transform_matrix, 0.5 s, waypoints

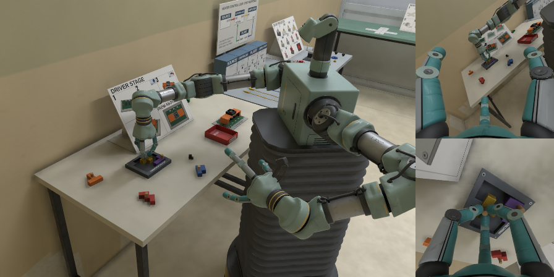R 643 -117 42, 0 0 -100, -75 66 0, 8, tips 0 -12 146, 11 6 146, -10 6 146. L 350 325 267, 42 -91 -7, -91 -42 -1, 142, tips 0 82 147, 71 -41 147, -71 -41 147. Base. Camera 555 1111 849, -12 -85 -51, -99 11 4
right matrix: -0.660 -0.752 -0.003 0.643 -0.752 0.660 -0.002 -0.117 0.003 0.001 -1.000 0.042; gripper: 0.008; thumb: 0.000 -0.012 0.146; index: 0.011 0.006 0.146; middle: -0.010 0.006 0.146
left matrix: 0.019 -0.909 0.416 0.350 -0.067 -0.417 -0.907 0.325 0.998 -0.011 -0.068 0.267; gripper: 0.142; thumb: 0.000 0.082 0.147; index: 0.071 -0.041 0.147; middle: -0.071 -0.041 0.147
base: 0.000 0.000 0.000

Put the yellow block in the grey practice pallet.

right matrix: -0.666 -0.746 -0.003 0.634 -0.746 0.666 -0.003 -0.128 0.004 0.000 -1.000 0.068; gripper: 0.025; thumb: 0.000 -0.023 0.146; index: 0.019 0.011 0.146; middle: -0.019 0.011 0.146
left matrix: 0.018 -0.909 0.416 0.350 -0.068 -0.416 -0.907 0.325 0.998 -0.012 -0.069 0.267
